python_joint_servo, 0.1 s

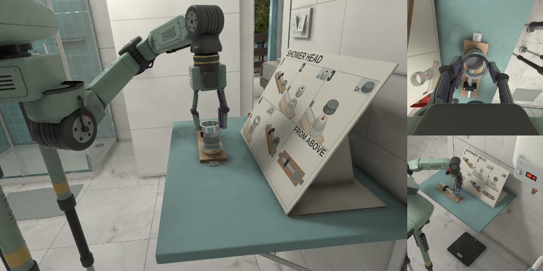R joints -63 111 65 118 59 100 -155, 591 -20 103, 0 0 -100, -100 -4 0, 56. Torso joints 526. Camera 483 -644 327, 13 92 -38, 98 -17 -6
arm.servo_j([-1.099, 1.938, 1.134, 2.067, 1.030, 1.747, -2.714])
arm.gripper.move(0.056)
torso.move(0.526)

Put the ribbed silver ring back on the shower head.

arm.servo_j([-1.104, 1.935, 1.148, 2.076, 1.044, 1.734, -2.725])
arm.gripper.move(0.047)
